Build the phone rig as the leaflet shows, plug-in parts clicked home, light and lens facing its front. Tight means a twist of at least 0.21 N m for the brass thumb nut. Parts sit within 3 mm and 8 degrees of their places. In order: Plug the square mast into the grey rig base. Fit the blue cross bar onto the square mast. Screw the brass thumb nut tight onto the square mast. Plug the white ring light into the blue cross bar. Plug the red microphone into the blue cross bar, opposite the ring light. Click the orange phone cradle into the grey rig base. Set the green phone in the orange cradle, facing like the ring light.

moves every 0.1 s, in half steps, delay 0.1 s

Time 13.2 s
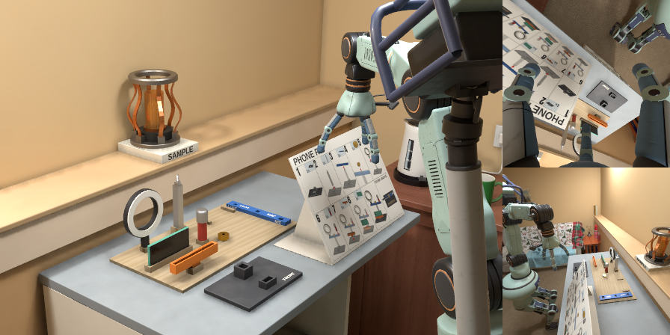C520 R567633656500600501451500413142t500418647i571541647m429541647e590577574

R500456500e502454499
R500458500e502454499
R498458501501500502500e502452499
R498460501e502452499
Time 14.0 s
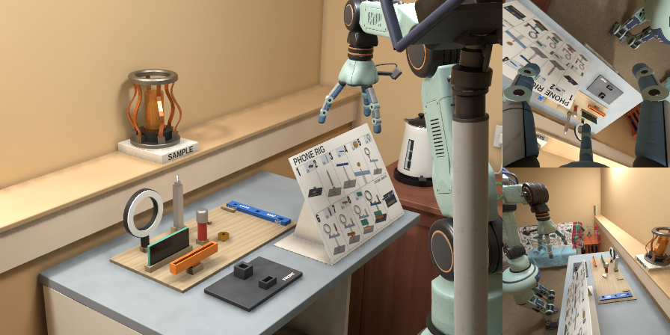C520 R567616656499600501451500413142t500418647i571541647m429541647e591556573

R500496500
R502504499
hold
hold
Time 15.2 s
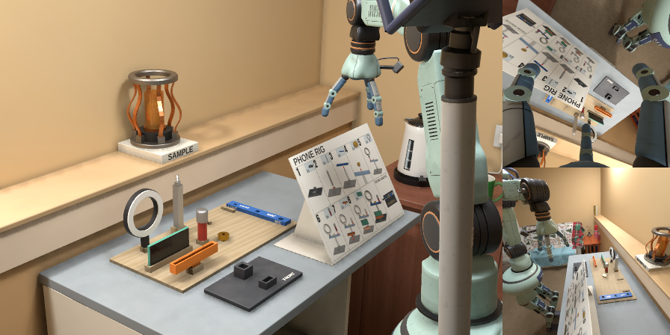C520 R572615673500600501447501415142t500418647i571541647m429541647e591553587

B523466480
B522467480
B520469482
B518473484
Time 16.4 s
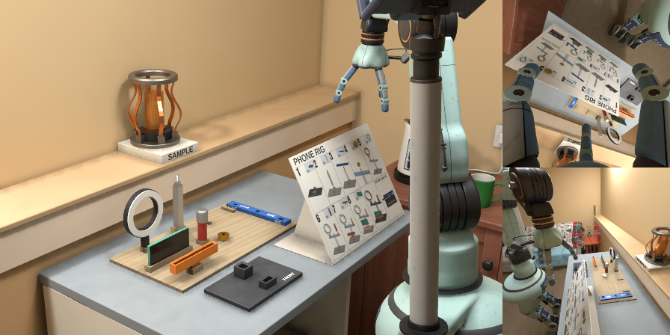C520 R581615698500600501440500420142t500418647i571541647m429541647e593553613

hold
hold
R478506498t500507500i494497500m506497500
R451516496t500512500i490494500m510494500
R424524494t500511500i490494500m510494500
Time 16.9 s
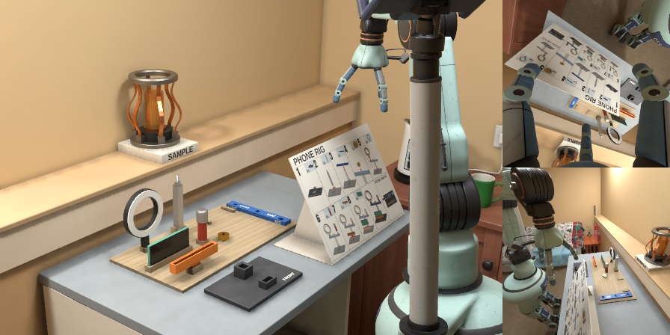C520 R578616698500600501440501420140t500422647i568539647m432539647e592554613

R404530492t500509499i491495499m509495499
R396532493t500506500i491495500m509495500
R393532492t500505500i490495500m510495500
R393534492501498502500t500506500i490494500m510494500
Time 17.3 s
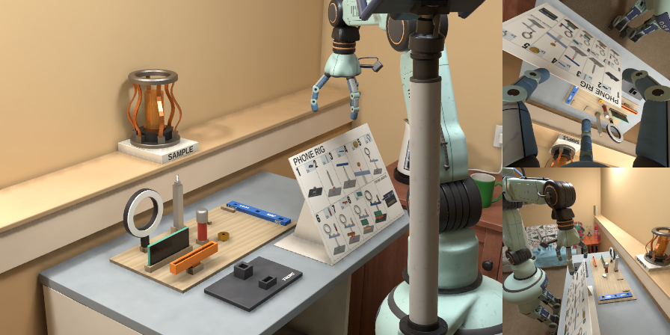C520 R557623697500600501440501420113t500434647i555532647m445532647e586556616

R395532491501494502500t500507500i490494500m510494500
R395532491501490502500t500508500i490494500m510494500
R395534491502488504500t500508500i490494500m510494500
R395534491502484506500t500508500i490494500m510494500
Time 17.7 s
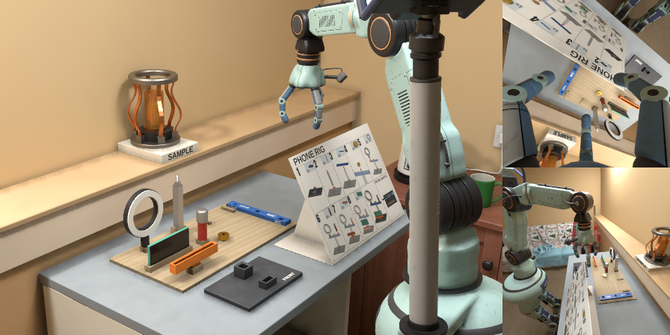C520 R534630695500600501444501417089t500442647i544525647m456525647e577560621

R397534490505482507500t500508500i490494500m510494500
R396536488505482507500t500508500i496497500m504497500
R398536488505482507500t500511500i496497500m504497500
R397536490505480507500t500512500
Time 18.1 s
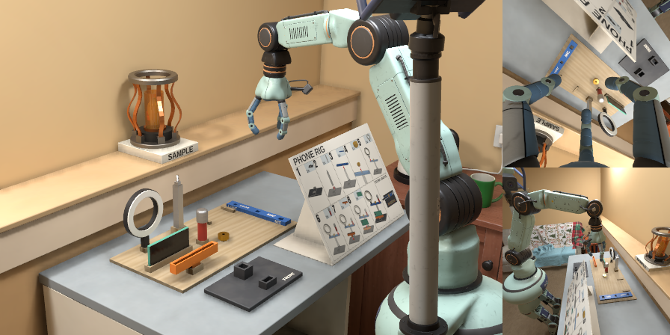C520 R511637693496600504455502410069t500452647i535520647m465520647e566566625

R397538490505480507500t500504499i492496498m508496498
R398540488505480507500t500516496i477487492m523487492
R400540487507480506500t500506499i493497498m507497498
R400540489507482506500t500501501i506504502m494504502
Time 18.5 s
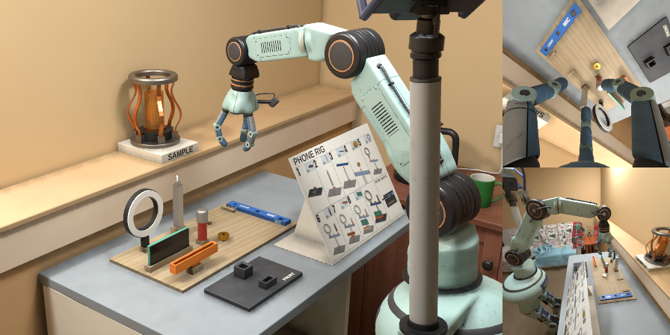C520 R489646690492599506469504405040t500466645i522512643m478512643e554575628

R399542491507482506500
R399544491504484505500
R401544491504486505500
R415538492504488505500
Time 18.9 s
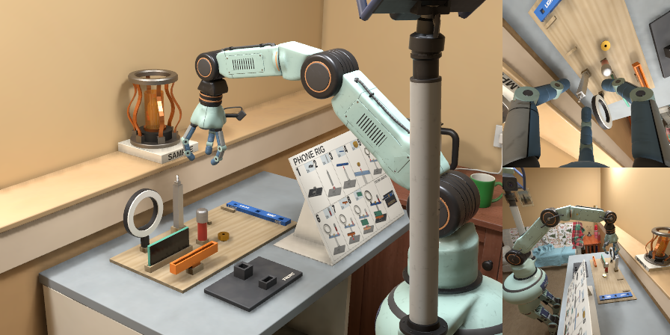C520 R467654688488599509482506402057t500463647i532518647m468518647e541590630

R435530494503492503500
R458520498503496503500
R473512498
R487504499
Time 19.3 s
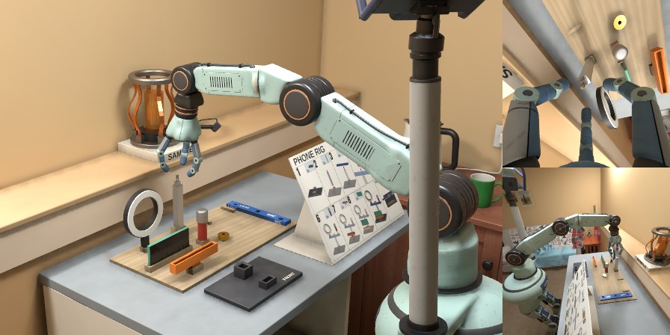C520 R454660687486598510487509401058t500463647i532519647m468519647e534602631

hold
R498500501
hold
hold
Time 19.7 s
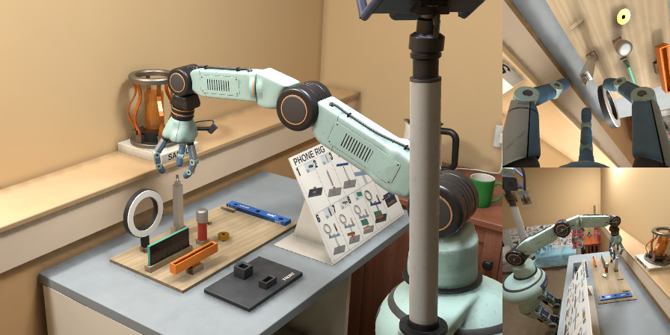C520 R453661687486598511487509401058t500463647i532519647m468519647e533603632

hold
R502514504t500512500i489494500m511494500
R501530508500498500500
R500546511t500512500i489493500m511493500
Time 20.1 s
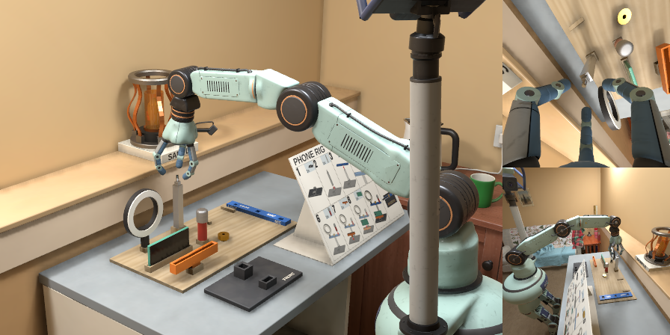C520 R453664688486598510487509401043t500471647i526515647m474515647e533604632

R499554513t500513500i489493500m512493500
R499554509t500508500i494496500m506496500
R501548502t500510496i487492494m513492494
R499532498500500500500t500522488i472484481m528484481
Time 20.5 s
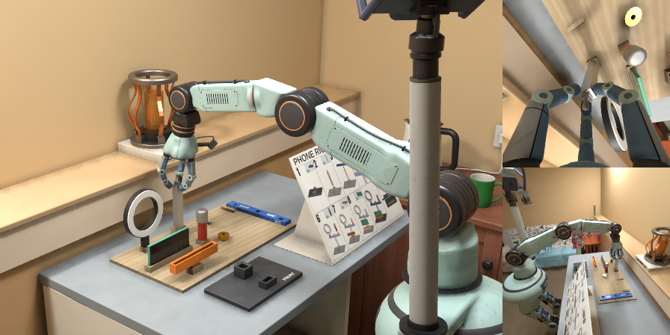C520 R453675690486598510487509401021t500482647i516509647m483510647e532607633

R499520498t500532478i462478466m539478465
Rt500533477i463479467m539477464
Rt500533477i469482473
hold
Rt500532478m536475465
hold
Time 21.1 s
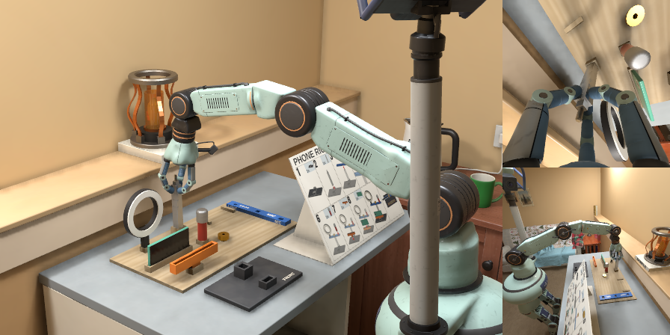C520 R453676690486598511487509401013t500484645i510506643m487510645e532607633

hold
Ri470482474m535474465
R498506501
R498498501
R498490501
R498476501m535473464
R500464500t500530480i473484479m532474469
R499466498t500533477i470482475m535472464
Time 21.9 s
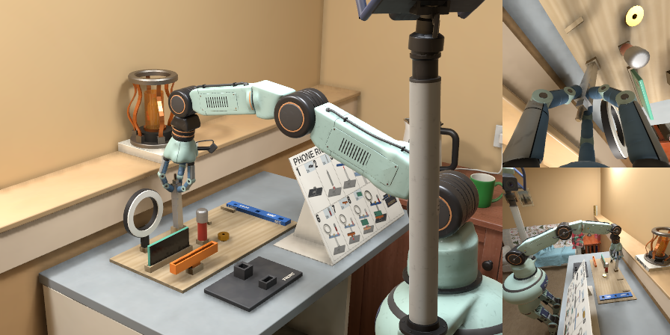C520 R453673690486598510487509401013t500484645i510506643m487510645e532607633

R500474500t500529481i476485482m530474471
R500486500t499525486i481488488m525476478
R500492500t499525485
Rm525476477
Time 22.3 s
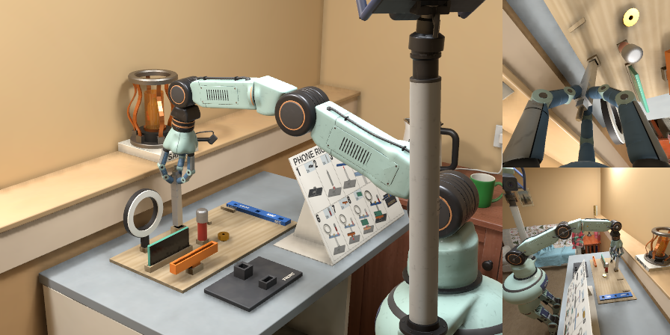C520 R453669690486598510487509401014t500483645i510506644m486509645e533607633

R500498500t499529481i477486483m529474472
Rt499532478i474485479m532473467
Rt499535475i471483476m535472463
R501496497
R502482484i472483477m535471463
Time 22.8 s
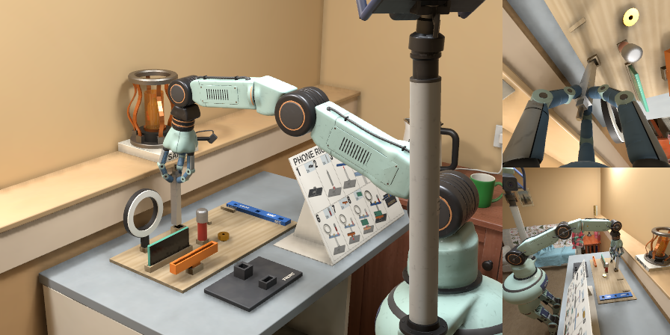C520 R453668690486598510487509401013t500484645i509506644m486509645e533606633

R506464467t499535474m535471462
R514446445
R521436424
R529442413t499535474i473484478
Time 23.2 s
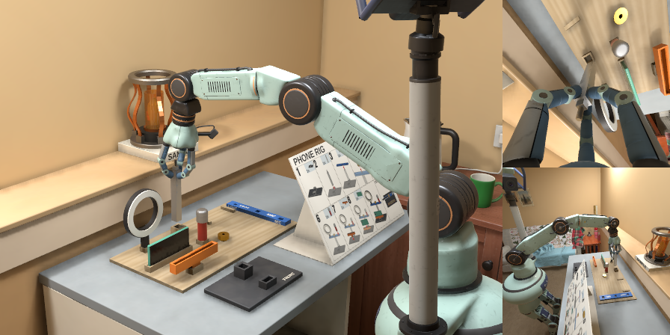C520 R455660681485598511487509401013t500484645i509506644m486509645e537591626

R540454408
R552472410499500498500
R561488412t499535474i474484479
R570506417
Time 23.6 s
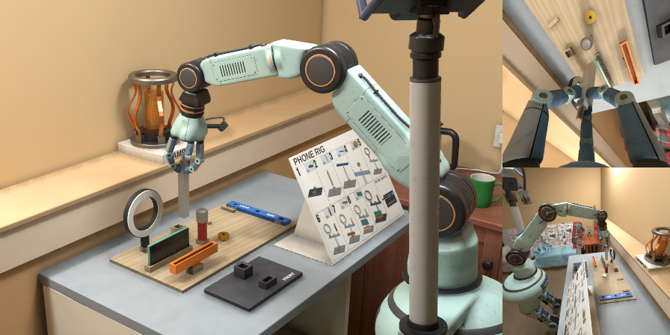C520 R464652661486598511487509401013t500484645i509506644m486509645e549571613

R577518423499502498500
R582524430t499534474i475484480m535470461
R582526432
R581528433498500496500
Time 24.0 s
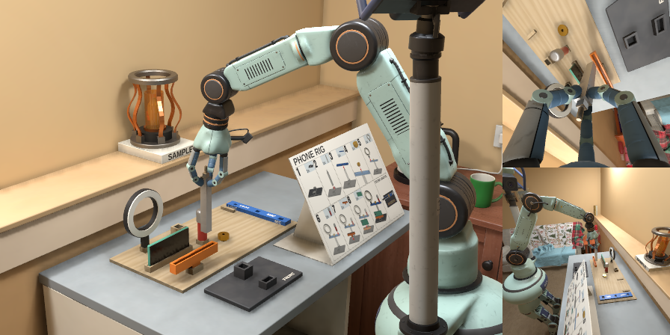C520 R481656645486598511486509401013t500484645i509506644m486509645e563560604

R579528433t499534476i476485481
R567524442
R554520457
R534518471
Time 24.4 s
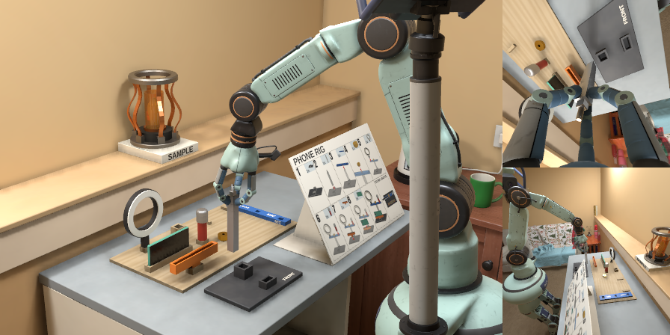C520 R497662632487598511486509401013t500484645i509506644m486509645e573554598

R517514484t499534475i477485482m535469460
R506508493
R501504497t499534476i477485483
Rt499533476m534469461
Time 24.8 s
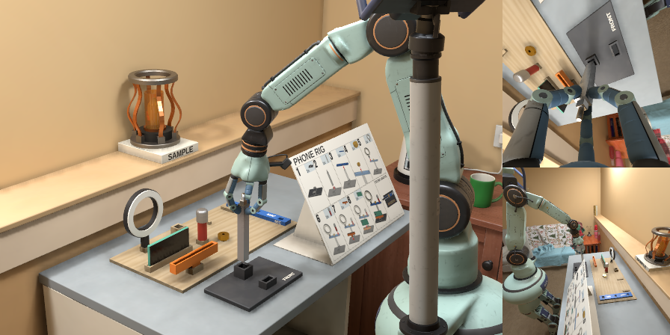C520 R500665629487599511487509401013t500484645i509506644m486509645e574554597

Rt499533476i478485484
Rt499533476
Rt499534476
Rt499534476i478486484m534468460
Rt499534475
Rt499534476m534468461
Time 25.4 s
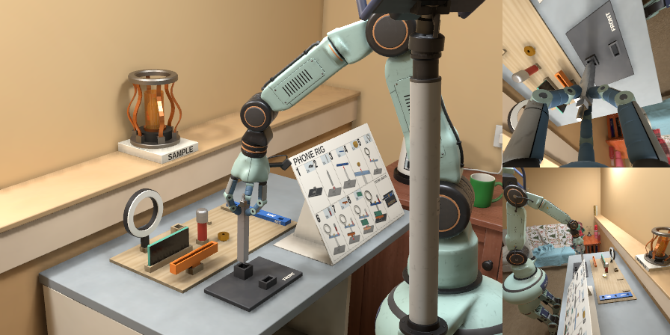C520 R500665629487599511487509401013t500484645i510506644m486508645e574554597

R501502502t499534476i479486485m533469462
R501506502t499534476
R501506502497498499500t499534475
R503506501t498534475i480486485m534469461
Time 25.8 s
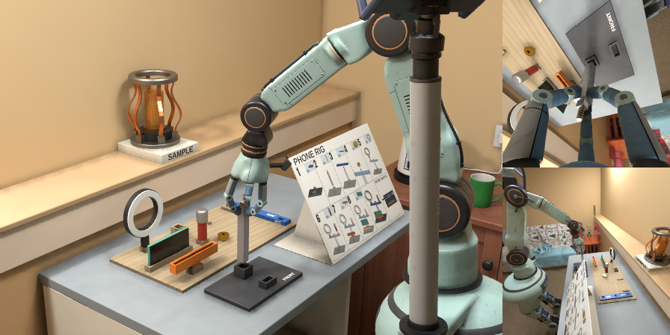C520 R500666629487599510487509401013t500484645i510506644m486508645e573554598

R501508502t498534475
R501508502t498534475
R501508502t498534475
R500508500t498534475i480486486
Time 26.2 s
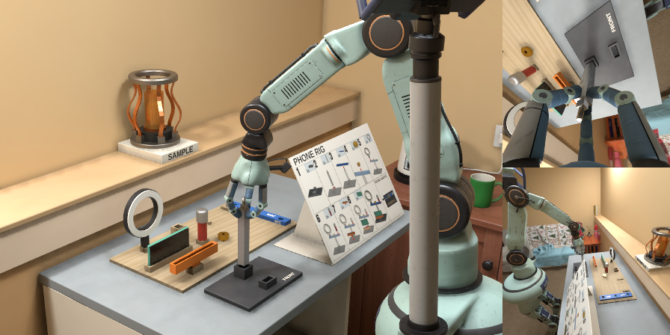C520 R500668629488599509488508401013t500484645i510506644m486508645e572555598

R500510500t498534475i481486486
R500510500t498534475
R502510499t498534475
R500510500t498534475
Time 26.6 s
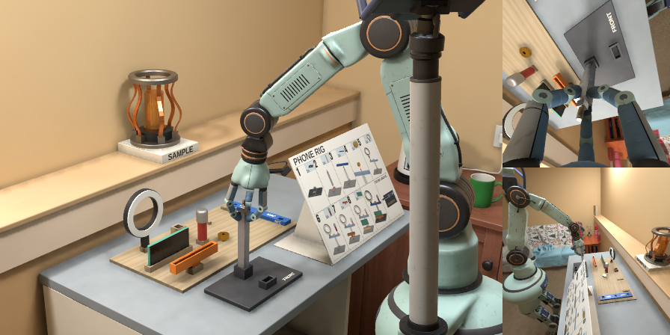C520 R500670629488599509488508401013t500484645i510506644m486508645e571555599

R500510500t498534475
R500510500t498534475
R500510500t498534475i482486487
R500510500t498534475
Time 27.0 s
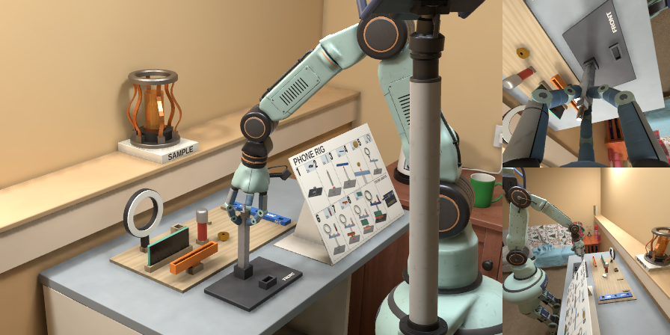C520 R500673629488599509488508401013t500484645i510506644m486508645e569556599

R500510500t498534475
R500510500t498534475
R500510500t498534475
R502510499t498534475
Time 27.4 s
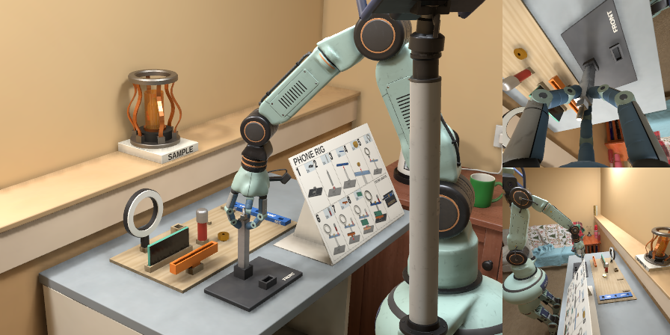C520 R500675629488599509487508401013t500484645i510506644m486508645e568556600

Rt498534475
R500498500t498534475i483486488m534469462
Rt498534475
Rt498534475m534469461
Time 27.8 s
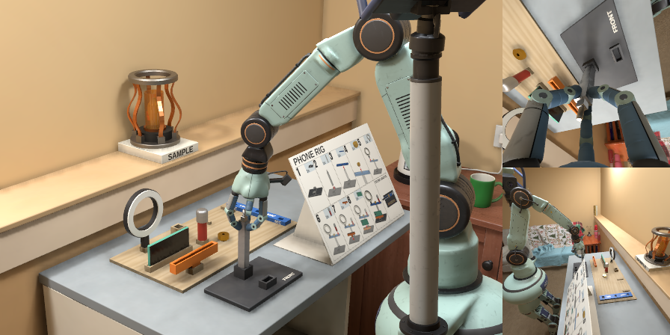C520 R500675629487599509487508401013t500484645i510506644m486509645e568556600

Rt498534475
Rt498534474
R500500500t498534474
Rt498536472i482485487m537469455
R502502499t498537471i480484485m538469453
R502504499t498536472m538469454
R500508500t498536472m536469457
R500512500t498536472m536469458
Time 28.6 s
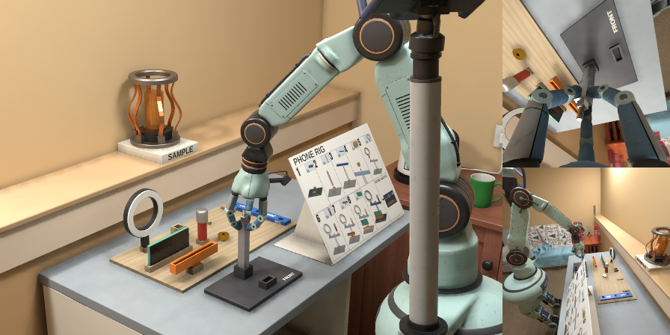C520 R500676629487599509487508401013t500484645i510505644m486509645e568556600

R500516500t498536472
R502520499t498536472
R502522499t500534476i465480463m540477461
R500522500
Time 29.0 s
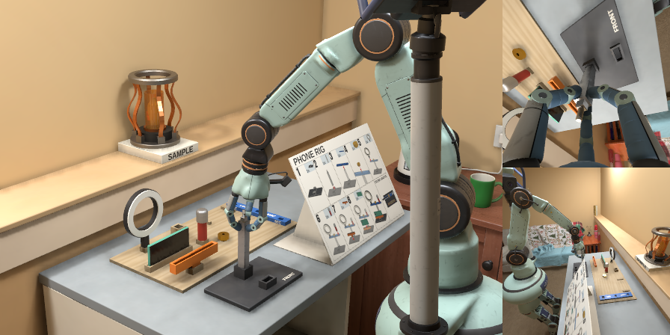C520 R500676629487599510487508401013t500484645i509505643m486509645e568557600

hold
Ri468481467
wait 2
R498506501
R498496501
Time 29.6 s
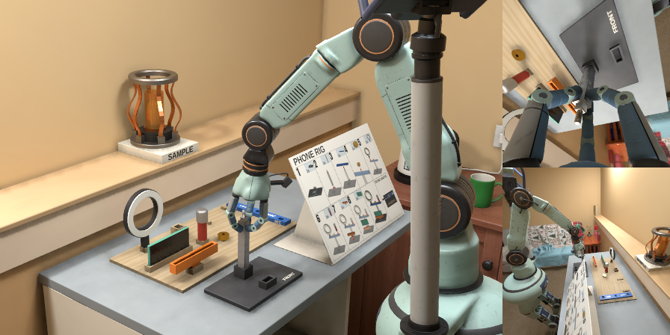C520 R501677629487599510487508401011t500485644i507505641m488511645e568557600

R496496500
hold
hold
R500500500500500500500
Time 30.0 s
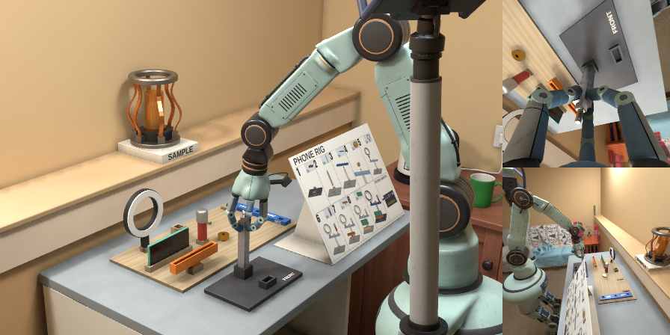C520 R501676629488599509487508401011t500485644i507505642m488511645e568557600

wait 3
Rt500521488i478487483m526482481
R497498499500498500500t500504499i496497498m505496498
Rt500498500i501501500m499501500
R498498501t500497500i503502500m497502500
Rt500498499
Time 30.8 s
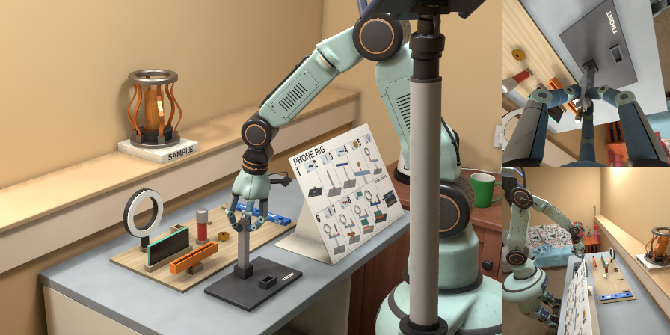C520 R501676629488599509487508401016t500481645i510506643m486512645e568557600

R498500501
hold
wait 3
R500498500
hold
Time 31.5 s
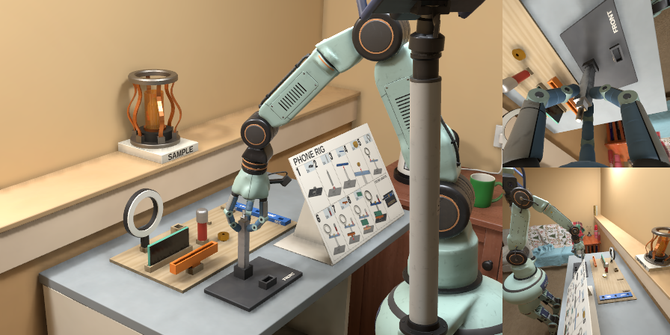C520 R501676629488599509488508401019t500480645i511507643m484513645e568557600

hold
hold
R500482500t500490501i511506502m491504501
R499462498t500476501i524513503m479510501
R501438497t500476502i526514504m477510501
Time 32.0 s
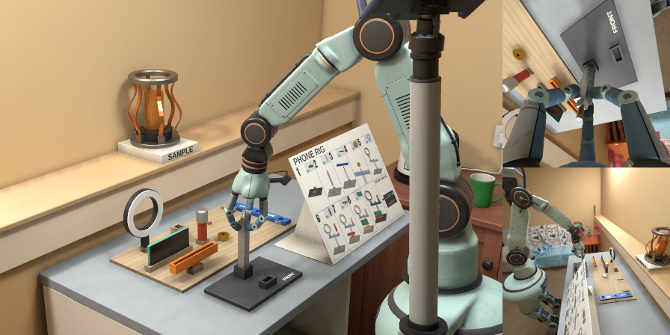C520 R500673629488599509488508401028t500475645i515510643m481514646e570555599

R503424503t500483501i520511502
R500422526497502499500i511506501
R495434556497506499500t500497500m496501500
R491460584497510497500i503501500
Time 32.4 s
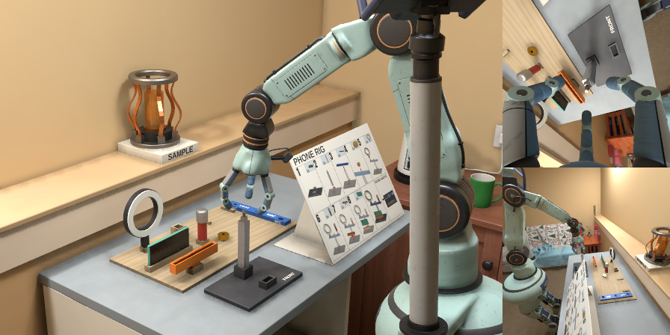C520 R501657633488599509486507401074t500454647i538522647m461523646e577553598

R491486599497512497500
R492506607497514497500
R492516607497514497500
R494524606497516499500
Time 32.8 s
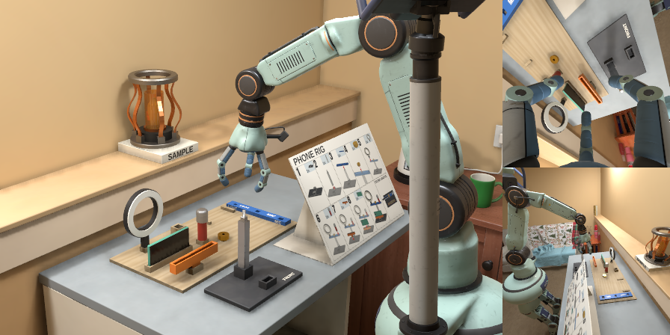C520 R499655654491599506477504403076t500453647i540523647m460523647e569558608

R497532603497516499500
R499538600497518497500
R501546597497518497500
R504552594497518497500
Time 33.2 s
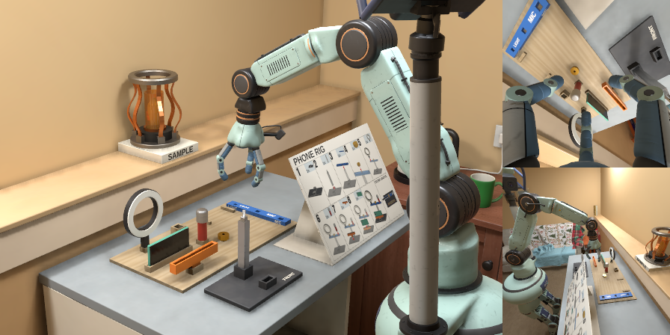C520 R498662676493600504465501406076t500453647i540523647m460523647e560568622

R508558588498518496500
R512564583498518496500
R515568580499516498500
R519570579499516498500
